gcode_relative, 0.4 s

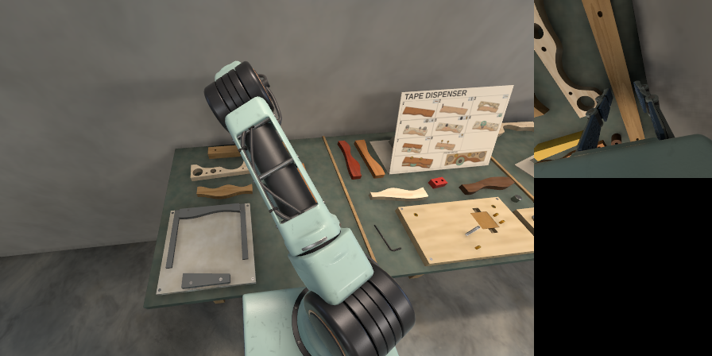R 681 131 46, 10 0 -100, 100 -1 10, 50. Base. Camera -5 126 680, 62 -7 -78, -11 -99 0

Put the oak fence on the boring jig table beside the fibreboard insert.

G91 G1 X-0.7 Y-6.1 Z-11.3
